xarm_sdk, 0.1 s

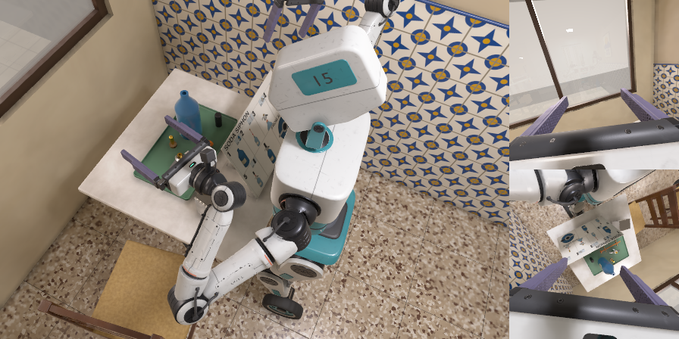R 253 -301 586, 21 18 -96, 61 74 27, 128. L 445 200 612, 94 -33 -7, -33 -94 -4, 128. Base. Camera 46 629 1403, 14 -48 -87, -94 -34 4
right.set_servo_cartesian([253.2, -301.4, 586.2, 164.2, 2.7, 139.9])
right.set_gripper_position(850)
left.set_servo_cartesian([444.5, 200.1, 612.3, -148.7, -85.3, -50.6])
left.set_gripper_position(850)
base.move(0.0, 0.0, 0.0)

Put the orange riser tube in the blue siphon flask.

right.set_servo_cartesian([248.4, -327.3, 572.3, 160.0, -1.3, 133.2])
left.set_servo_cartesian([444.6, 200.0, 612.4, -148.7, -85.3, -50.5])
